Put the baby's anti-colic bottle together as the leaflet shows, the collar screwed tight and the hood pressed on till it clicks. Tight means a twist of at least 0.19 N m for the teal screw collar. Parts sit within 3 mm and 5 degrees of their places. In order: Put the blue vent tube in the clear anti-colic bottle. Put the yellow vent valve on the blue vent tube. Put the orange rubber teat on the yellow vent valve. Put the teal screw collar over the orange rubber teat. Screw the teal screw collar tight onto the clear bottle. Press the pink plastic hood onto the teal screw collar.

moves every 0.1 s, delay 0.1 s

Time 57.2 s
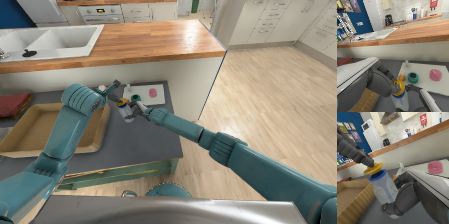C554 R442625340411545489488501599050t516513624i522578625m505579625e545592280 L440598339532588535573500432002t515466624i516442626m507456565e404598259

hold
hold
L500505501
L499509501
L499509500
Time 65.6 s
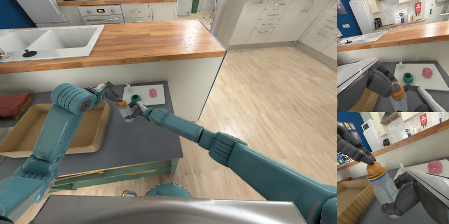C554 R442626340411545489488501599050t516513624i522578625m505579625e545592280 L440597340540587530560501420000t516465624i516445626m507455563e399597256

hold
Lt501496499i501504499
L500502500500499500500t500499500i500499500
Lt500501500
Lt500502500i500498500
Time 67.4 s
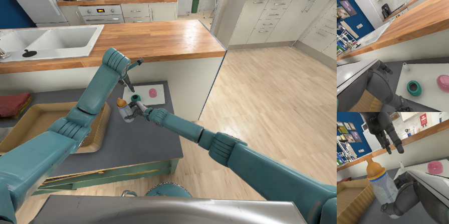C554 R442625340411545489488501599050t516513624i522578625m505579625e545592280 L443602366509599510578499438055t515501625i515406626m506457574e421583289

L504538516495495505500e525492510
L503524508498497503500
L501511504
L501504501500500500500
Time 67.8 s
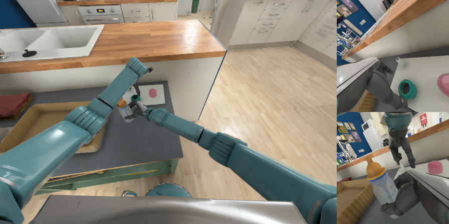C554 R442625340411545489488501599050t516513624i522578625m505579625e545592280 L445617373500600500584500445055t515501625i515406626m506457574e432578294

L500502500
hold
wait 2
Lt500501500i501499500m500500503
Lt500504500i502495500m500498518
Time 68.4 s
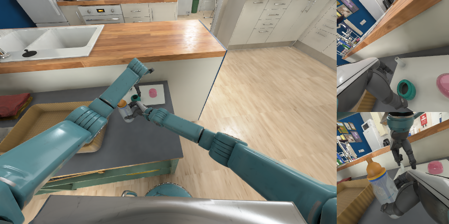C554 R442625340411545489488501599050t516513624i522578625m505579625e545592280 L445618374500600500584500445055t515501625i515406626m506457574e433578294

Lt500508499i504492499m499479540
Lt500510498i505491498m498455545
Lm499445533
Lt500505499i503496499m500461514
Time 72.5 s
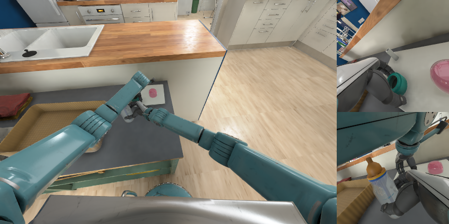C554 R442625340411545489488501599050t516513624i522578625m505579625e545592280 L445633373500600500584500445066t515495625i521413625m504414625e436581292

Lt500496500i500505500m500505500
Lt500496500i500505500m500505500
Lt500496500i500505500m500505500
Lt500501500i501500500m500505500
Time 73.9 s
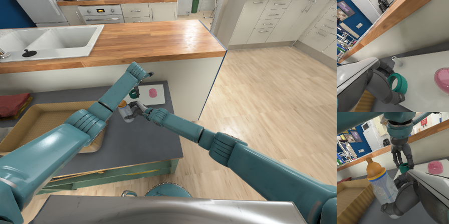C554 R442625340411545489488501599050t516513624i522578625m505579625e545592280 L445622373500600501579501439052t515489625i522422625m504423625e430580293

L495448467499528500500
L495456456499528500500
L495465449499525500500e460501481
L495473446499521500500
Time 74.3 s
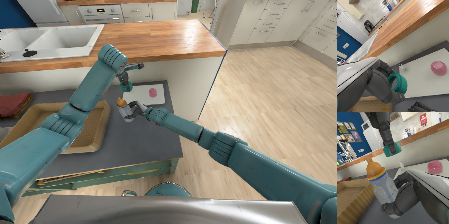C554 R442625340411545489488501599050t516513624i522578625m505579625e545592280 L443595360500600502548502412052t515489625i522422625m504423625e412580287

L496487454498516500500
L497503467498512500500
L498516482499508500500
L499525493499504500500
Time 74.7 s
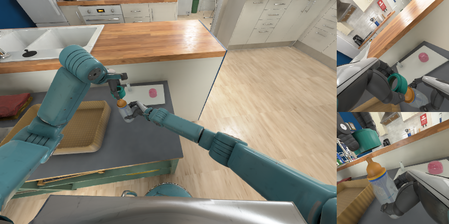C554 R442625340411545489488501599050t516513624i522578625m505579625e545592280 L441589341500600501524502403052t515489625i522422625m504423625e400582278

L500523499
L500513500
hold
L500501500
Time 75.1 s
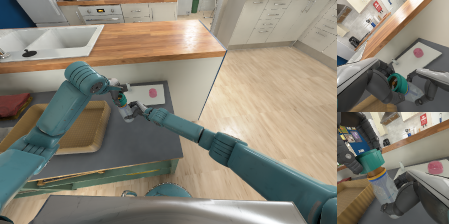C554 R442625340411545489488501599050t516513624i522578625m505579625e545592280 L441597339500600501521501402052t515489625i522422625m504423625e398585273

hold
Lt502485498i499509499m500505499
Ri498469492
hold
hold
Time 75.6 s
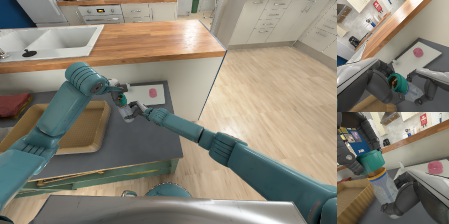C554 R442625340411545489488501599050t516513624i522578625m505579625e545592280 L441597339500600501521501402051t515488624i521422625m504423625e398586273

L499509501
L498517502
L498518501
L499515500
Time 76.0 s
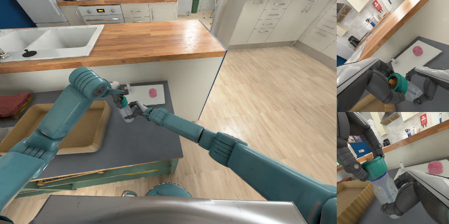C554 R442625340411545489488501599050t516513624i521578626m505579625e545592280 L440602340500600501521501402051t516488624i521422625m504423625e398587271

L500509500
L500504500t500486499
L500503500
hold
hold
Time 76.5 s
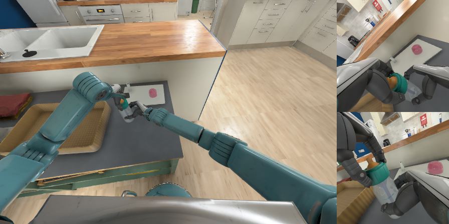C554 R442625340411545489488501599050t516513624i521578626m505579625e545592280 L440605340500600501521501402052t515489624i521422625m504423625e397588269

L500503501500516500500
L501503501500533500500
L500503500499544500500
L501503500499550500500
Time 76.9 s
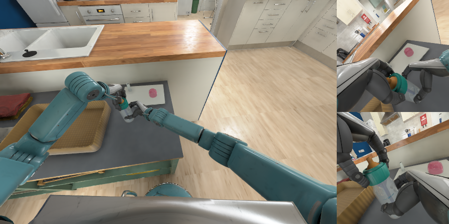C554 R442625340411545489488501599050t516513624i521578626m505579625e545592280 L440605340499600501489501401052t515489624i521422625m504423625e393586267

L501503500500552500500
L500503500500553500500
L500503500500553500500t499485498m501504499
L500503500499552500500
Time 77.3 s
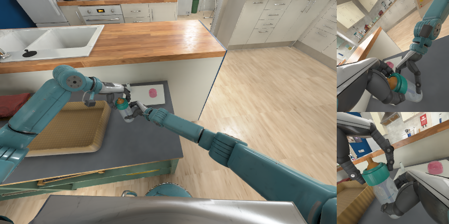C554 R442625340411545489488501599050t516513624i521578626m505579625e545592280 L441605340499600501423500436052t516489624i521422625m504423625e385578267

L500503499499552500500
L500503499499553500500
L500503500499553500500
L500503500500553500500
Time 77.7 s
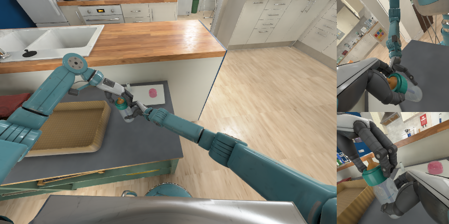C554 R442625340411545489489501599050t516513624i521578626m505579625e545592280 L441605339500600501400500507051t515489624i521422625m504423625e391573279

L501503499500554501500e529474535
L501503499500554501500e525464533
R500502500 L500503500500553501500e526462530
L499502500500552501500e527465525
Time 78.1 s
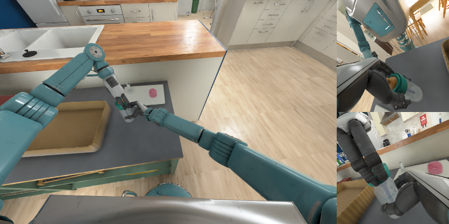C554 R442625340411545489489501599050t516513624i521578626m505579625e545592280 L441606339500600501435499576052t515489624i521422625m504423625e403563293

L499502500500548501500e525469520
Rt503546483 L499502501500541501500e521475514
L499502501500525501500
hold
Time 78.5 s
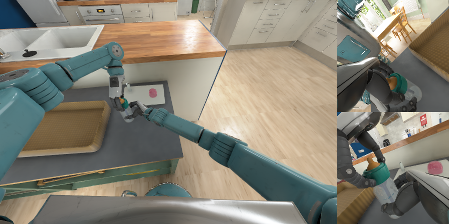C554 R442625340411545489489501599050t516513624i521578626m505579625e545592280 L440606339500600501493499600051t515489624i521422625m504423625e413549301

L500502500500502500500
L501502501500501500500
hold
hold
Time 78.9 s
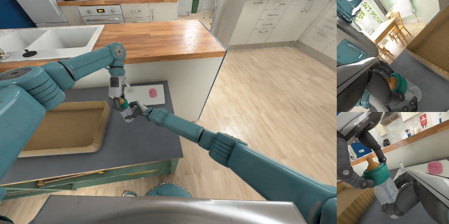C554 R442625340411545489488501599050t516513624i521578626m505579625e545592280 L440606339500600500497500600051t515489624i521422625m504423625e414549302

L500502501500501500500t499489499i500507499m500504499e500496501
Lt500496500i500502500m500501500e500495501
Lt500501500i500499500m500499500
L501502500501498500500t500502500i500499500m500499500
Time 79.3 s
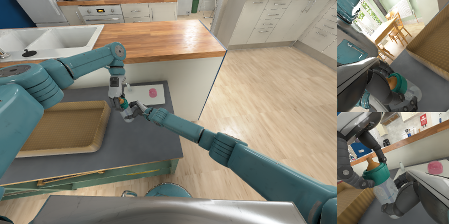C554 R442625340411545489488501599050t516513624i521578626m505579625e545592280 L440605339500600500497500600053t515489624i521421625m504422625e414547302

L501502500501484500500t500502500i500498500m500498500e492499497
L500501501500468500500t500502500i500498500m500498500
L500500501500456500500t500505500i500494500m500493500
L500500500500450499500t500504500i500493500m500492500e462503482
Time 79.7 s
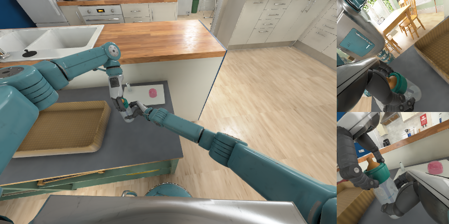C554 R442625340411545489488501599050t516513624i521578626m505579625e545592280 L441606339499600501466499594057t515492624i521419625m504420625e411547301

L500499501500448499500t500502500
L500499501500448499500
L500500501501448499500
L500500501501447499500
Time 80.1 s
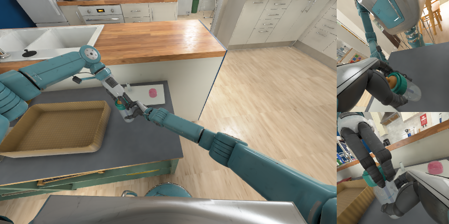C554 R442625340411545489488501599050t516513624i521578626m505579625e546592280 L441606339498600500410498543067t515494624i521412625m504413625e394549292

L500500501501447499500
L500499501501449499500
L500499500501453498500e477489474
L500500500501457499500
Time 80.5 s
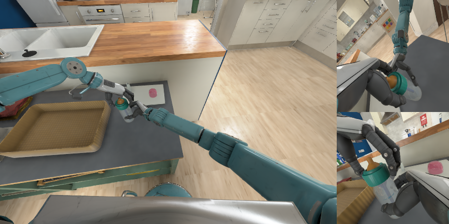C554 R442625340411545489488501599050t516513624i521578626m505579625e546592280 L441606340498600500405498468067t515494624i521412625m504413625e380548278

L500500500500460499500
L500500500500462499500
L500500500501463499500e497497496
L500501500501460500500
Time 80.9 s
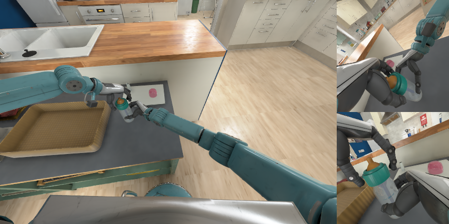C554 R442625340411545489488501599050t516513624i521578626m505579625e546592280 L440606340499600500439499421067t515494624i521412625m504413625e375545272

L500500501501455499500
L499500501501452499500
L499499501500449500500
L499499501500449500500e527509530
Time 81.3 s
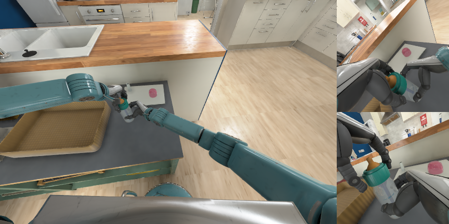C554 R442625340411545489488501599050t516513624i521578626m505579625e546592280 L440606340500600500501500400067t515494624i521412625m504413625e377547275

L499500500500453500500
L499500500500464501500
L500501500500482501500
L500501500
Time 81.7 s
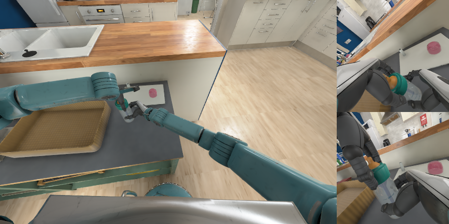C554 R442625340411545489488501599050t516513624i521578626m505579625e545592280 L440606340500600501557501418067t515494624i521412625m504413625e388551286

hold
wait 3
Lt500493500i500505500m500505500
L500500500500501500500t500488500i500511500m500511500
Lt500495500i500502500m500501500
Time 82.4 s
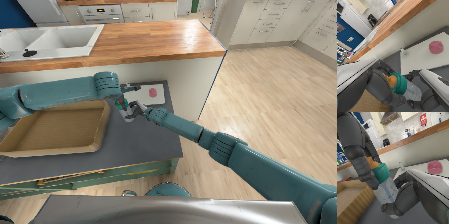C554 R442625340411545489488501599050t516513624i521578626m505579625e545592280 L440606340500600501558501419065t515493624i521413625m504413625e389552287

Lt501489500i499505500m500502500
Lt501480497i499509499m500502499
Lt502474496i499515498m500507499
hold
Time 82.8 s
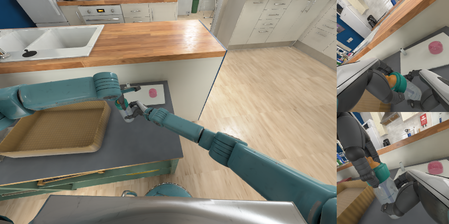C554 R442625340411545489488501599050t516514624i521579626m505579625e545591280 L440606339500600501558501418053t515486624i521419626m504419625e389552287

L500501501500502500500t502474495i500519497m500510499
L500501501500515500500
L500501501499531500500t502473494
L499501501499543500500m500508498e473488475
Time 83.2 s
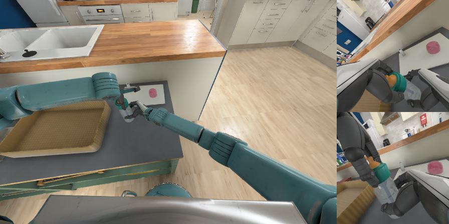C554 R442625340411545489488502599050t516514624i521579626m505579625e545591280 L440606340500600501550501413051t515485624i521420625m504421625e387551285

L500501500500550500500
L501501500500552500500
L501502500500551500500e485484482
L501501500500546499500e492480491
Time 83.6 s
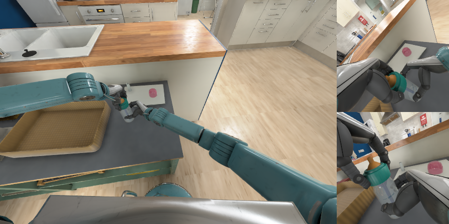C554 R442625340411545489488501599050t516514624i521579626m505579625e546592280 L440606340499600500484500401050t515485624i521420625m504421625e377547274

L500501500500540499500e498481499
L499501501500536500500
L500501501500536500500
L501501500499536500500
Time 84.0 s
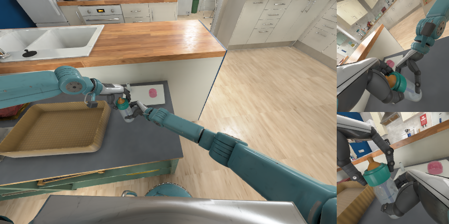C554 R442625340411545489488501599050t516514624i521578626m505579625e546592280 L440606340499600501429500429050t515485624i521420625m504421625e375540273

L501501500500538500500
L501501500500543500500
L501501499499548500500
L501501499499551501500e531506532
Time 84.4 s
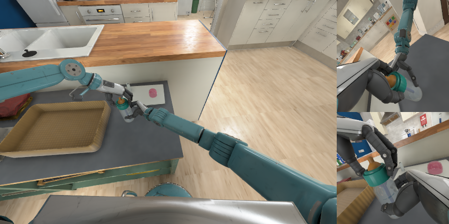C554 R442625340411545489489501599050t516514624i521578626m505579625e546592280 L441606340499600501402500479050t515485624i521420625m504421625e379543279

L501501499500553501500
L501501499500554501500
L500501499500553501500e544500530
L500501499500553502500
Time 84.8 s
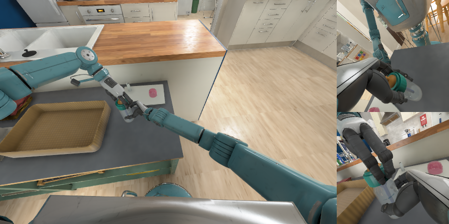C554 R442625340411545489489501599050t515513624i521578626m505579625e546592280 L441606339501600501415500553050t515485624i521420625m504421625e394546292

L500501499500553502500
Rt503547484i500470491m499483495 L500501499500549502500
L499501499500542502500e526494511
R500502500499500499500 L499500500500525502500
